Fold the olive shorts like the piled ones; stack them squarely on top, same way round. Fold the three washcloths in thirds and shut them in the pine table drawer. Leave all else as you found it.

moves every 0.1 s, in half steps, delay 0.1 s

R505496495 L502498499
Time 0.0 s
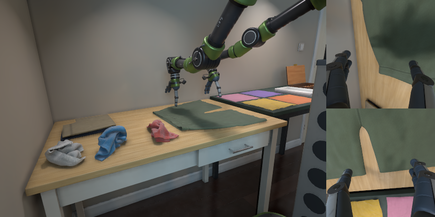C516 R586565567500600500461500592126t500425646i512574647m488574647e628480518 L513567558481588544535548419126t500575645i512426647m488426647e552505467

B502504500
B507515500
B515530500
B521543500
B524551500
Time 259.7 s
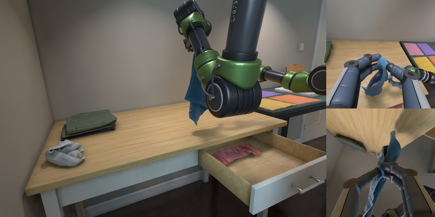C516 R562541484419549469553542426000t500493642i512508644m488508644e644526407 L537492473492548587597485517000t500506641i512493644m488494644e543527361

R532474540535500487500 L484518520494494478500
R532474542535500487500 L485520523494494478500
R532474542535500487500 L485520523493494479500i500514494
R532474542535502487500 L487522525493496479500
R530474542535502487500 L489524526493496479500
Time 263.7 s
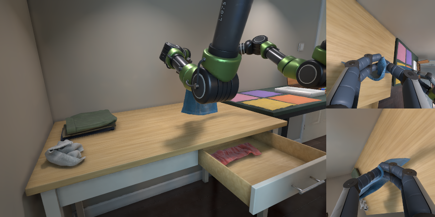C516 R584521527447573544576564485000t500494642i512507644m488508644e644523420 L532521505519563576565435538000t500506641i512494644m488494644e537522377

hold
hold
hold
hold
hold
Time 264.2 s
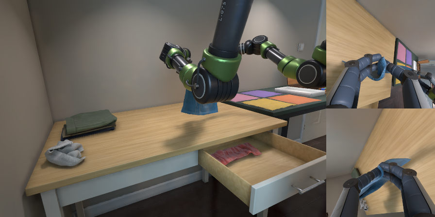C516 R584521527447573544576564485000t500494642i512507644m488508644e644523420 L532521505519563576565435538000t500506641i512494644m488494644e537522377

R501502496 L502504494
R502506492498500499500 L502512492499500498500
R506514487496500499500 L506522487497498497500
R507520483495502496500 L507530483495498496500
R511526476495502496500 L511538476493498496500
R512528470493502496500 L512544470493498496500
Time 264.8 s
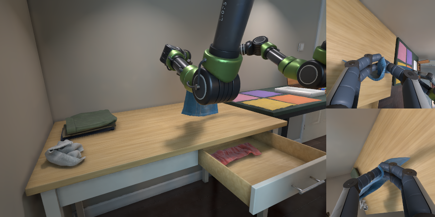C516 R585524526448574543576563484000t500494642i512507644m488508644e644523419 L532525503519564575564434540000t500506641i512494644m488494644e538523375

R515530463493500496500 L515548463491498495500
R516530459491500495500 L516550459491496495500
R516530457491500495500 L516548457491496493500
R519532455491500495500 L519546455490496493500
R519532453491502495500 L519542453490496493500
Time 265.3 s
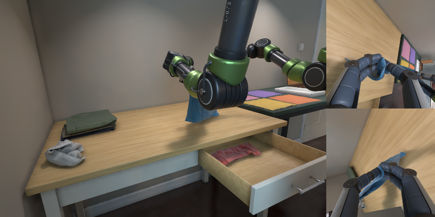C516 R588530519451578539578560480000t500494642i512507644m488508644e645525412 L535535496520567571561435545000t500506641i512494644m488494644e541525367

R522534452489502495500 L520540452490496493500
R520538452489502495500 L520540450488496492500
R520540452489500495500 L520540450488496492500
R520542452489500495500 L522542452487496494500
R519542453489500495500 L522544452487496494500
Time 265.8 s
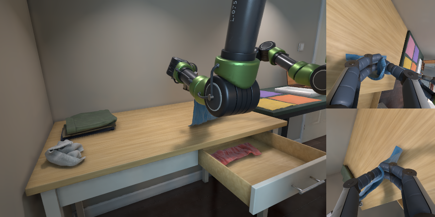C516 R592537510454582534579555475000t500494642i512507644m488508644e647527404 L539543487521572567557435551000t500506641i512494644m488494644e544527359

R519544453489500495500 L521544454487498494500
R519544453489502495500 L519544453490496493500
R519546453488502492500t500518490 L517544455490496493500
R519546455488502492500 L517546455490496493500
R519546455490500493500 L519546455487496494500
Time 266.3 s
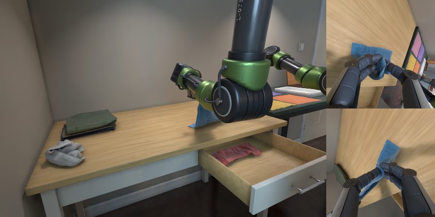C516 R595546501457586528581550471000t500494642i512507644m488508644e649528397 L543552478523576561553437558000t500506641i512494644m488494644e547528351

R518546457489500495500 L519548455487496494500
R518548457489500495500 L519548455487496494500
R518546457489500495500 L518546457488496492500
R517544461489502495500 L517542461489496495500
R514536464491502495500 L514536466491498495500
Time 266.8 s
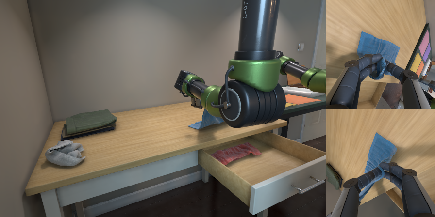C516 R599556493460589522583545467000t500494642i512507644m488508644e650528390 L546561470524580555548441564000t500506641i512494644m488494644e549528344

R512528472 L512528472493498496500
R508522479495500496500 L508522479495498496500
R506514487 L506514487
hold
hold
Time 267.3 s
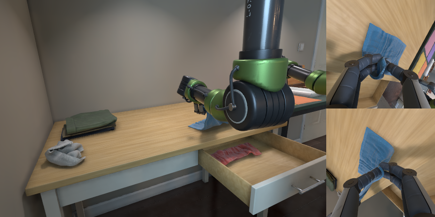C516 R601561488462591518584542465000t500494642i512507644m488508645e650528387 L548566466525581552546442567000t500506641i512494644m488494644e550528342

hold
R501498498
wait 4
R503500497 L504500495498500499500
R504504495499500498500 L507502490
R508508494497502497500 L513506483497498497500
R508512492495502495500 L517510478497496497500
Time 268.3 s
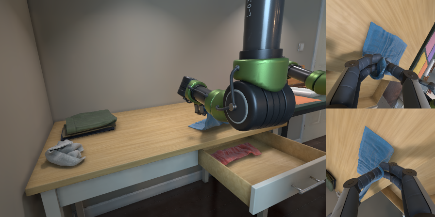C516 R601561488463591518584541464000t500494642i512507644m488508645e650528387 L549567465526582552546443568000t500506641i512494644m488494644e550528341

R513514489493502494500 L522514473495496496500
R514518487492502492500 L525516470493496496500
R516520488493502490500 L528520466493496494500
R516524488493502490500 L531522465493496494500
R515524490493500490500 L531524465493494494500
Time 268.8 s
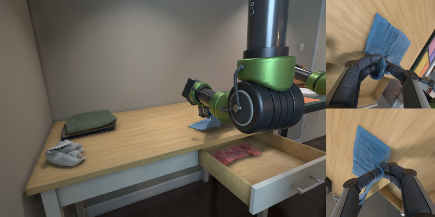C516 R604565486468594514585535461000t500494642i512507644m488508645e650528387 L553570460527583549542444571000t500506641i512494644m488494644e551527335

R515526490491500489500 L531524465493494494500
R512526493491500489500 L531526465493494494500
R512528495489502487500 L530526467495494495500
R509532498489502487500 L530530469493494494500
R506534502486502484500 L526530474493492494500
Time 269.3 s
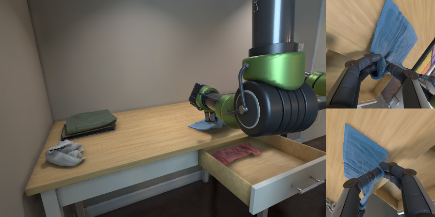C516 R606570485475597508588526459000t500494642i512507644m488509645e650528389 L559575454528584547537446575000t500506641i512494644m488494644e551526329

R497538510484504483500 L519530483491492493500
R491538518481504480500 L512528495490490493500
R485538525479504480500 L502524507490492493500
R481534530479502480500 L496520515490492493500
R478532533479502480500 L488518520491494493500
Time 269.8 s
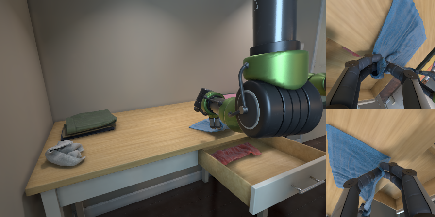C516 R606578487487599496589510455000t500494641i512507644m488509645e648528399 L562581452529585543531449580000t500506641i512494644m488494644e550527330

R478530535481500480500 L485516523493494494500
R476528535481500480500m500483492 L483514524493494496500
R478526535480498482500 L483514524493494496500
R478522533482498484500 L483512522493496496500
R481518530483498485500 L486510521493496496500
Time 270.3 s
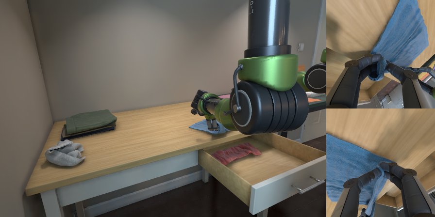C516 R602584494500598483589492455000t500494641i512507644m488509645e642524415 L559584456531587540526452584000t500506641i512494644m488494644e550528336

R483514522489500489500 L489508516
R487510517492500492500 L492504512496498499500
Ri500486493 L495502505
hold
hold
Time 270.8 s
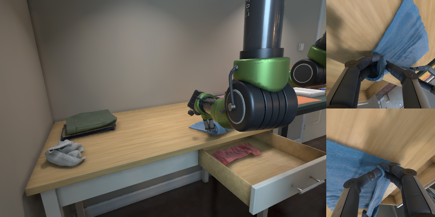C516 R599587498507597475588483456000t500494641i512507644m488509645e639521423 L557586459531587537524455586000t500506641i512494644m488494644e550528340

hold
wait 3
L502498501
hold
hold
hold
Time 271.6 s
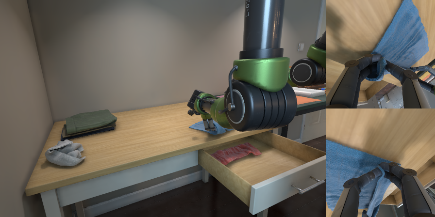C516 R599587498507597475588483456000t500494641i512507644m488509645e639521423 L557586460531587537524455586000t500506641i512494644m488494644e549528340

hold
R500498500 L498498499504498501500
R498500501 L495498503507496504500
R497500503 L491498504513494506500
R495500505 L490498507516492509500
R495498505 L487498509520490510500
R494498507 L487496511521490512500
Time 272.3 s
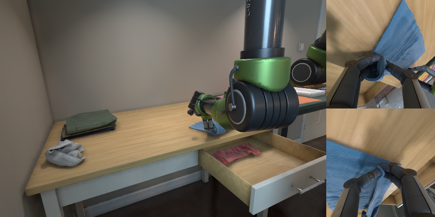C516 R598587499507597475588483456000t500494641i512507644m488509645e638521424 L556585461527586544522450584000t500506641i512494644m488494644e550528338

R494498507 L485496510523490513500
R494498507 L485496510521490512500
R495498505 L487496509520490510500
R495500503m500483492 L490498506514492508500t500483491
Rt500511495i500491497m500488495 Lt500489495i500508497m500509496
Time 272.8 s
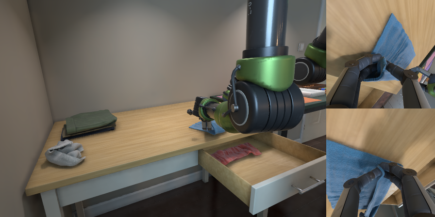C516 R597587501507597475588483456000t500494641i512507644m488509645e637520426 L553585464518580557521440577000t500506641i512494644m488494644e550527335

Rt500499501i500501501m500498499 L496500499505498504500t500500501i500499501m500499501
Rt500491504i500507502m500505501 Lt500509504i500492503m500492503
Rt500489504i500509502m500506501 Lt500510504i500491503m500491503
Rt500489503i500508502m500507501 Lt500511504i500492502m500491502
Rt500495501i500504501m500503501 Lt500505501i500496500m500496500
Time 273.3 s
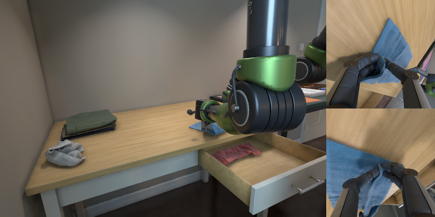C516 R597587501507597475588483456010t500486645i512513646m488513646e637520426 L552585464515579560521438576010t500514645i512487647m488487647e550527335

R501498498t500499500i500501500 Lt500501500i500499500
Rt500499500i500502500m500502500 Lt500501500i500498500m500498500
R500496500 L499496498t500501500m500498500
R498496499t500496500i500504500m500504500 L497496495t500504500i500496500m500496500
R498494501 L495494495
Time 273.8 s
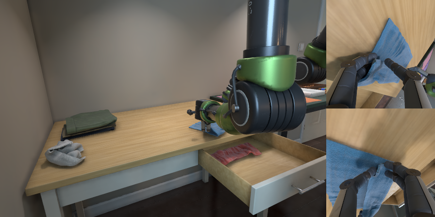C516 R597587501507597475588483456018t500482646i512517647m488517647e637520426 L552585464515579560521438576018t500518646i512483647m488483647e550527335

R498494501t500496500i500504500m500504500 L494496492i500497500m500497500
R498492501t500496500i500504500m500504500 L494494492t500504500i500496500m500496500
R498494501
L497496495
hold
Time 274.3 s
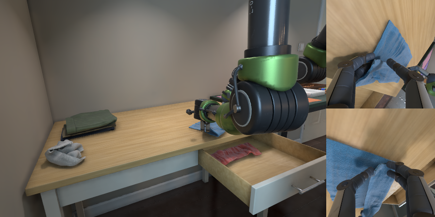C516 R596586501507597475588483456028t500477646i512522647m488522647e637519426 L551584463515579560521438576028t500523646i512478647m488478647e550527334

L499498498
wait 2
R500492500t500494500i500506500m500506500 L495496495t500506500i500494500m500494500
R500486500 L490494491
R498478501 L483490485
R495472505 L476488481
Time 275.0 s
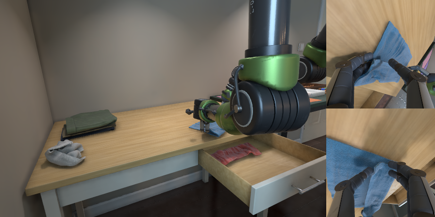C516 R596585502507597475588483456038t500471646i512527647m488527647e637519427 L550584462515579560521438576039t500529646i512473647m488473647e551527333

R489464509500498500500 L470482481
R484460514500494500500 L463478485498502501500
R481464515501484502500 L466476495492506506500
R481472515503474503500 L472478505485512508500
R481480515505466505500 L480482511480514511500
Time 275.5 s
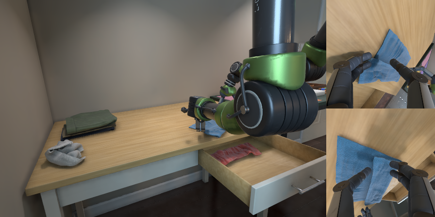C516 R594579504507597476590483460041t500470646i512528647m488528647e635518430 L544580460515580558523440576041t500530646i512472647m488472647e552527333

R482484514507462506500 L483484516478516512500
R482488514507460506500 L486486519476518512500
R482490514509460507500 L488486521475518514500
R480492513509460507500 L491488526475518514500
R480494513509460507500 L492490529475516514500
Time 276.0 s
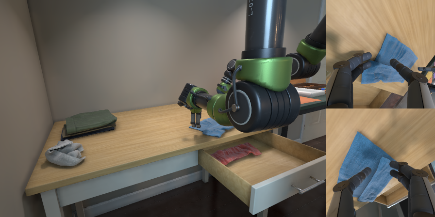C516 R590576507509598482598488484041t500470646i512528647m488528647e633515434 L541578463514589544537454581041t500530646i512472647m488472647e549528343

R479496515507460506500 L495490532476518512500
R481498515507460506500 L497492532478518512500
R481500515507460506500 L499494535478518512500
R481502515507460506500 L500494535478518512500
R483502516507460506500 L502496538478518512500
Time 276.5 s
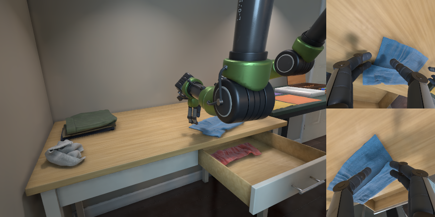C516 R586576511509599490599492510041t500470646i512528647m488528647e630512438 L540577469511595528550471582041t500530646i512472647m488472647e546527357

R483502516507460506500 L504496538478518512500
R484504514507460506500 L506500539476518512500
R486504515509460507500 L508502540476518512500
R487506515507460506500 L510504538476518512500
R487504515507460506500 L510506538478518512500
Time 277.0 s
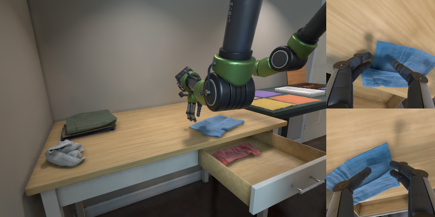C516 R583577514507600497593495536041t500470646i512528647m488528647e628508444 L541577477505599512561488578041t500530646i512472647m488472647e543524373

R490504512507464506500 L511506534480516513500
R491504510507468504500 L509508527482514512500
R494504507505476504500 L509506521487510509500
R496502505503482503500 L506504514490508506500
R499500502501488502500
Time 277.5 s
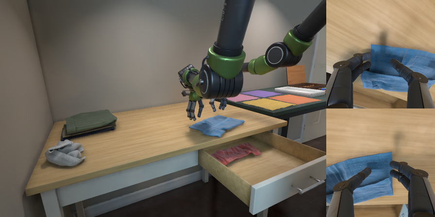C516 R581579517504600502583496555041t500470646i512528647m488528647e626504448 L542579483498600499569502572041t500530646i512472647m488472647e543519385

L503500503
hold
hold
hold
R501506498 L501506498
R501514498 L501516498
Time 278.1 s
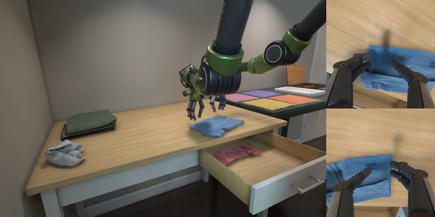C516 R581579518503600502581496559041t500470646i512528647m488528647e626503448 L543579484497600497570504571041t500530646i512472647m488472647e543519387

R501528498 L499528498
R500538500501502498500 L499538498
R500544500 L499546498500502500500
R500546500 L501548498
R500540500 L500542500
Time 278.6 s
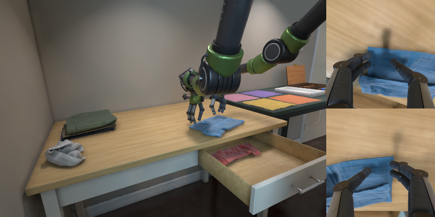C516 R581585518504600502581495558041t500470646i512528647m488528647e624499452 L543585484497600497570504571041t500530646i512472647m488472647e543518387

R501532498 L500532500
R501518498 L500520500
hold
Lt500501500
hold
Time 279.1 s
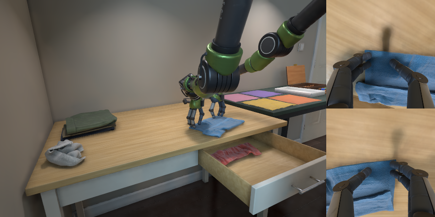C516 R580590519503600503581496558040t500471645i512528647m488528647e622494456 L543590484497600498571504571040t500529645i512472647m488471647e543518389

hold
L499506496
hold
Lt500502501
Rm500499500 Lt500501501i500501500
Rt500504499i500496499m500496499 Lt500496499i500504499m500504499
R502506494t500510498i500492498m500491498 L501506498t500490497i500509498m500509498
R500506494t500518494i500486496m500486496 Lt500482494i500514496m500514496
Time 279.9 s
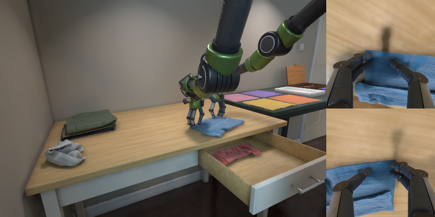C516 R580590519503600502581496558035t500474644i512526646m488525646e622494457 L543590484498600498571503571034t500526644i512475646m488474646e543518389

Rt500524491i500481494m500481494 L502506501497500503500t500477492i500518495m500518495
R500504494502500499500t500521492i500484495m500484495 Lt500480492i500516495m500516495
R500500492502500499500t500513496i500489497m500489497 L504502501t500488496i500511497m500511497
R498498491503500497500t500504501i500495500m500495500 L504500499498500501500t500496501i500505500m500505500
R498498491t500501502i500498501m500498501 L504500499t500502504i500500502m500500502
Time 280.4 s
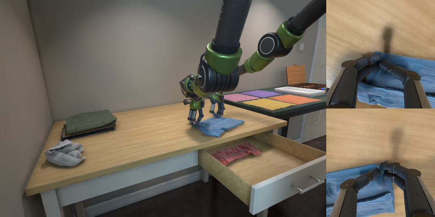C516 R580591518504600503581495558001t500492639i512511642m488510642e622495455 L543591485496600496571505571000t500505638i512492642m488491642e543517390

R498500491t500500502i500498501m500498501 L504500499497500503500t500504504i500499502m500499502
R498502491503502497500t500499502i500499501m500498501 Lt500504504i500499502m500499502
R498502491 L504504501497500503500t500505503i500498502m500498502
R498502491503500497500t500501501i500497500m500497500 Lt500504503
R498504491501500496500t500502500m500496499 L504506501497500503500t500503502i500500501m500500501
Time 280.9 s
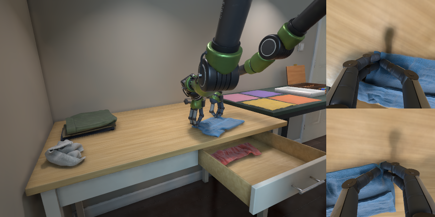C516 R579591518506600505582492557002t500492642i512511644m488511645e622497453 L544591485494600495571508570000t500507641i512490644m488490644e544516391

R498504493501500496500t500504499i500495499m500494499 L504506501497500503500t500502502
R498504493502500494500t500508497i500491497m500491497 L504506501495500505500t500498500i500504499m500504499
R498504493504500495500t500507497 Lt500498500i500505499m500505499
Rt500510496i500490496m500489496 Lt500496499i500507498m500506498
Rt500514493i500486494m500485494 Lt500491496i500510496m500510496
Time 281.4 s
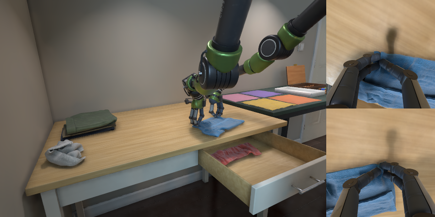C516 R579591518509599507581488557000t500493642i512510644m488510645e621498452 L544591486492599492570511570000t500505641i512491645m488492644e544515393

Rt500516491i500485493m500484493 Lt500488494i500513495m500512495
Rt500517491i500484493m500483493 Lt500485491i500516492m500515493
Lt500485491i500517492m500515493
hold
Ri500484493
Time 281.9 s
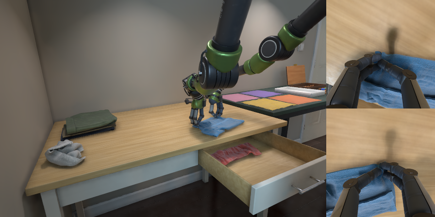C516 R579591518510599507581488557000t500493641i512509644m488509645e621498452 L544591486492599492570511570000t500502640i512494644m488496643e544515393

hold
Rm500483492
Rt500517490 Lt500486492
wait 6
L499498496t500487493i500515493
L499490498t500495498i500508497m500505498
L502482499t500508503i500496501m500494502
L504478501501500498500t500514505i500490502m500489503
L507480504502500499500t500520505i500483503m500484503
L507484506503500497500t500511503i500491502m500491502
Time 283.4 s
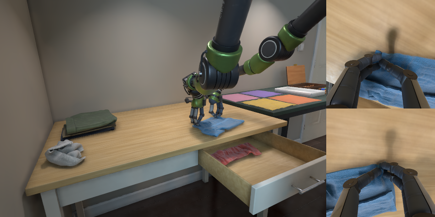C516 R579591518510599507581488557000t500493641i512509644m488509645e621498451 L545588486492599492570511570004t500511643i512490645m488490645e544516392

L509490507503502497500t500512501i500489501m500489501
L508494508504502495500t500504500i500496500m500495500
L508496508t500509500i500491500m500490500
L508498508505500495500t500503500i500496500m500496500
L509498507t500508500i500492500m500492500
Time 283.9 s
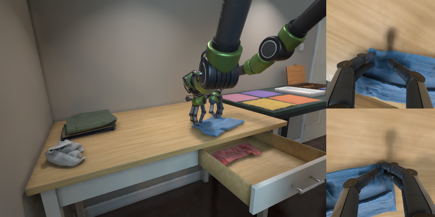C516 R579591518510599507581488557000t500493641i512509644m488509645e621498451 L546587487495600494571508570032t500525645i512476647m488476646e544515393

L507500504505500497500i500494500m500494500
L507502504
L505504504503502497500
L503508503
L502512501
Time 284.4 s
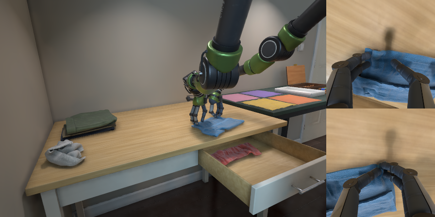C516 R579591518510599507581488557000t500493641i512509644m488509645e621498451 L548587489497600497571505570045t500532645i512469647m488469647e544515393

L500514500500500500500
L501514498
L501514498
L501510498
L499508498
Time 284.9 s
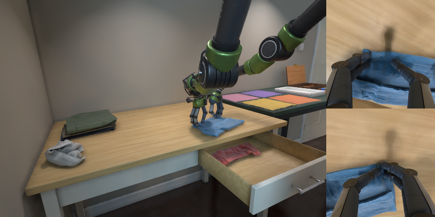C516 R579591518510599507581488557000t500493641i512509644m488509645e621498451 L548590489497600497572504570045t500531645i512469647m488469647e544515394

Lt500501501
L499506498
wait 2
Lt500498500i500502500m500502500
L497508495t500493499i500506499m500506499
Lt500485496i500512497m500512497
L496508493t500478492i500518495m500518495
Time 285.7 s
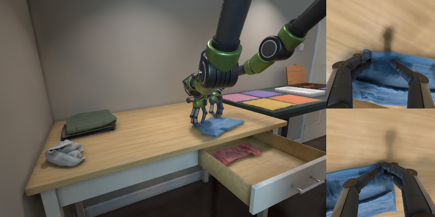C516 R579591518510599507581488557000t500493642i512509644m488509645e621498452 L548590489497600498572504570035t500526644i512474646m488474646e544515394

L496506493498500501500t500477491i500518495m500518495
L496504493t500483494i500513497m500513497
L497502495498500501500t500494500i500506500m500506500
L497502495497500503500t500501504i500501502m500501502
L497502495t500504504i500498502m500498502
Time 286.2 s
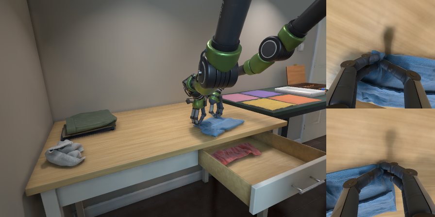C516 R579591518510599507581488557000t500493642i512509644m488509645e621498451 L547591488496600496572505570001t500507639i512490643m488489643e544515394

L496504493t500504504i500498502m500498502
L496504493497500503500t500506504i500497502m500497502
L496506493t500508504i500496502m500496502
L496508493497500503500t500509504i500495502m500496502
L497508495497500503500t500507504i500497502
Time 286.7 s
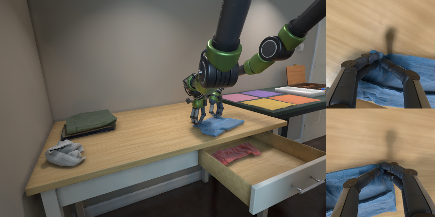C516 R579591518510599507581488557000t500493641i512509644m488509645e621498452 L547590488495600495572507569008t500510642i512486645m488486645e544515394

L497510495495500503500t500503502i500501500m500501500
L497510495495500505500t500498500i500505499m500505499
L496512493495500505500t500491497i500511496m500511496
L496510493495500505500t500485493i500515494m500515494
L496510493t500482491i500516493m500516493
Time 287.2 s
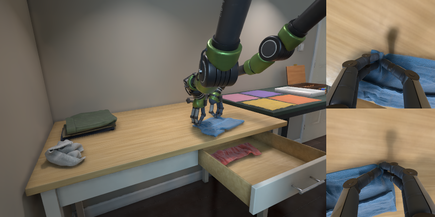C516 R579591518510599507581488557000t500493642i512509644m488509645e621498452 L546590488492599493571510569000t500507641i512491644m488491644e545514395

L496508493497500503500t500483491i500514494
Li500514494m500514494
Lt500483491
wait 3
R504500495 L498504491499500502500
R505496491501500502500 L499500489501500502500
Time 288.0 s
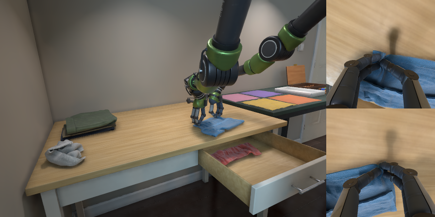C516 R579591517510599507581488557000t500493642i512509644m488509645e621498451 L546590488491599492571512569000t500507641i512493644m488493644e545514396

R507490490505498505500 L501492488503502505500
R512480487509498507500 L506484485504502507500
R515472483512496510500 L511474482509504511500t500482491
R518464480515496513500 L514466481513506512500i500514493m500514493
R519460478518494516500 L517464478518508516500
